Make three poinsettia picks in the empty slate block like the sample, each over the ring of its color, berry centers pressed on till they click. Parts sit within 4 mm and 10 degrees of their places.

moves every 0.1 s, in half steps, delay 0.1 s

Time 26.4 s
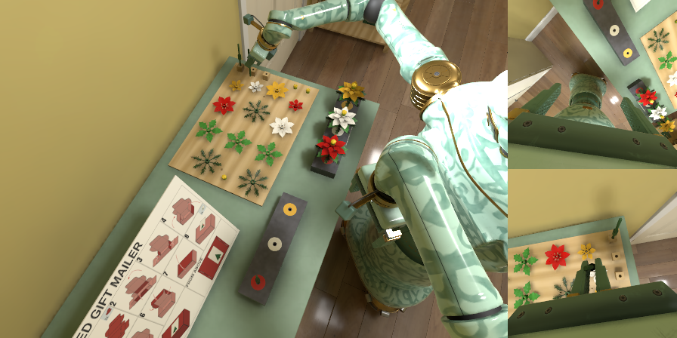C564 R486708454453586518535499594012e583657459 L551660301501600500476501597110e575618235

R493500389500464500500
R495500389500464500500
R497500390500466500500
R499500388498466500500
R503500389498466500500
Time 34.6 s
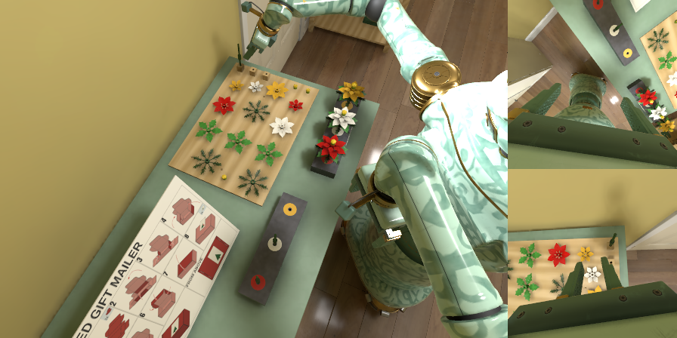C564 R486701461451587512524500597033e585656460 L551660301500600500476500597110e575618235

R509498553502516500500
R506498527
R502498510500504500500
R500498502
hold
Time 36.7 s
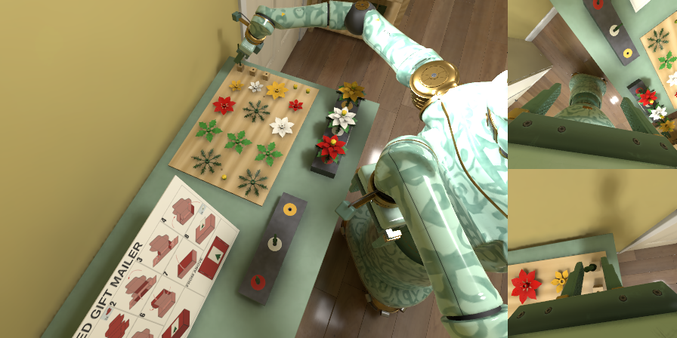C564 R476722479454587518537500593030e572664455 L551660301500600500476501597110e575618235

R502498500500500500496
hold
R500498500500500500496
hold
R500498500500500502496
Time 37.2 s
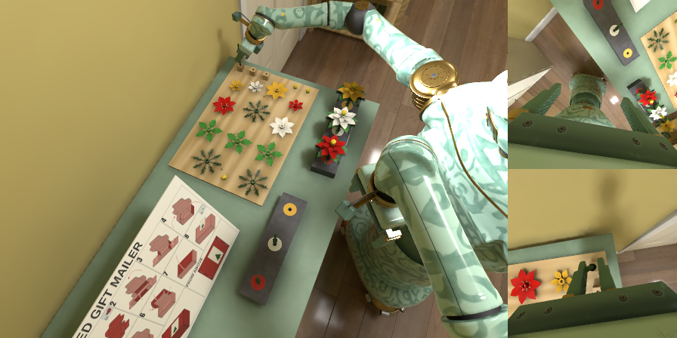C564 R476722479454587519537499593021e572664455 L551660301500600500476501597110e575618235

hold
R502498500500500500496
hold
R502496500500500500497
R502486500
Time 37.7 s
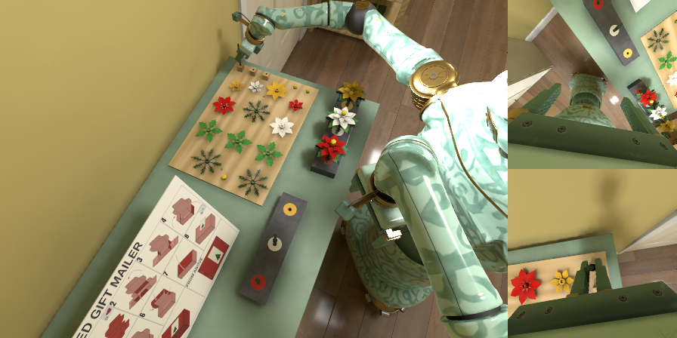C564 R476722479454587519537499593012e572664455 L551660301500600500476501597110e575618235

R500472500500500500497
R500456500
R503446495500498500500
R510450471500490500500
R517462443500482500500
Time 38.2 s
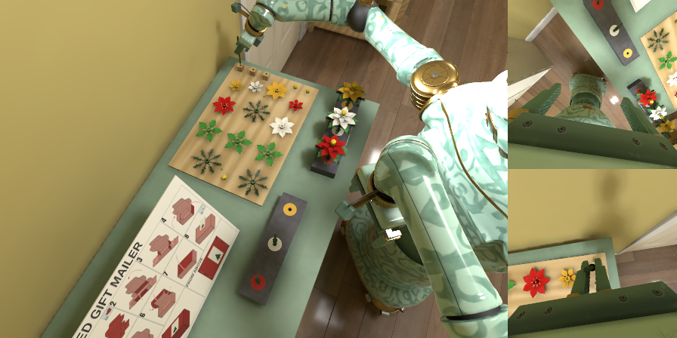C564 R477712477453586518535499594011e573662456 L551660301501600500476501597110e575618235

R524478419500474500500
R528492400498466500500
R530500389498462500500
R531502387500462498500
R533502385500462498500
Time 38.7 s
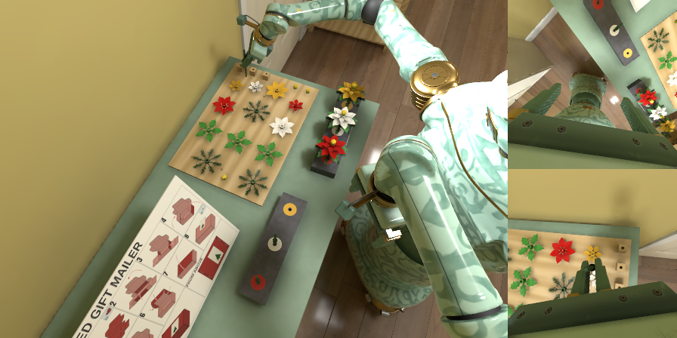C564 R484708453450586505508499600011e582658459 L551660301501600500476501597110e575618235

R533502387498462498500
R533502387498462500500
R533502387498462500500
R535504386500462498500
R535504386500462498500
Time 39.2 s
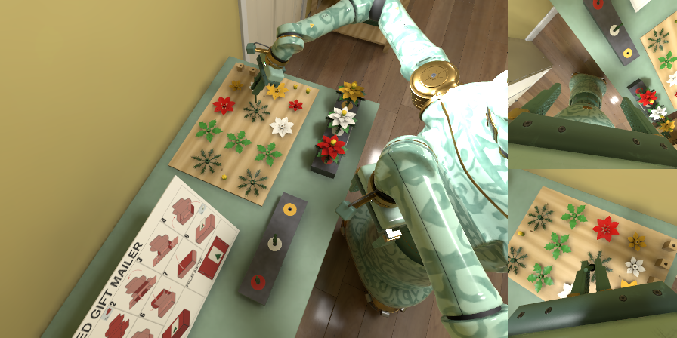C564 R493709423452587488474499596011e585656460 L551660301501600500476501597110e575618235

R534502389498464498500
R536502388498462500500
R535504386500462500500
R535504386500464498500
R536504388498462498500e451518482
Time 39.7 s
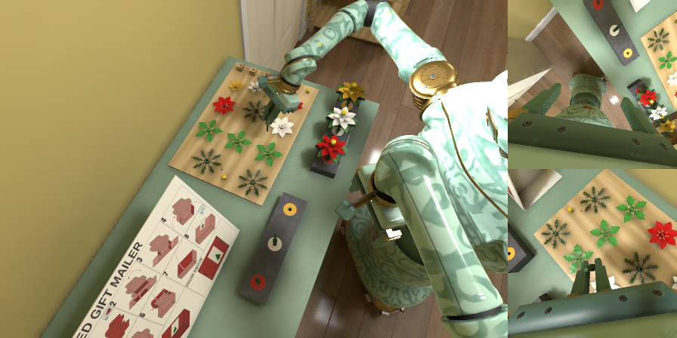C564 R503710393459587473443499582011e579659458 L551660301500600499476501597110e575618235

R536504390498462500500
R535502393500464500500
R536504390500464498500
R536502390500464500500
R536504392498464500500
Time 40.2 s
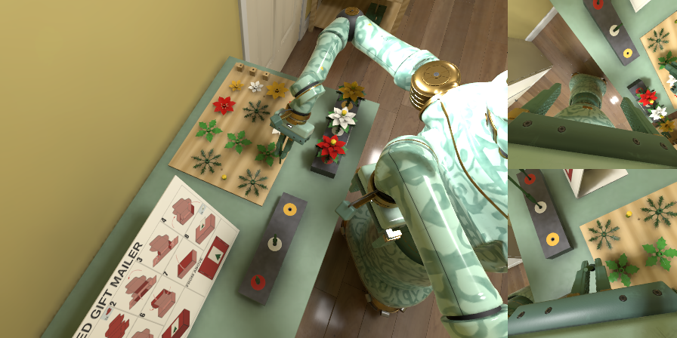C564 R512711363472587460418499557011e563665450 L551660301500600500476501597110e575618235

R536504398498466500500
R532504409500468500500
R525502433500476500500
R516500460500486498500e476502474
R506498482e489496488
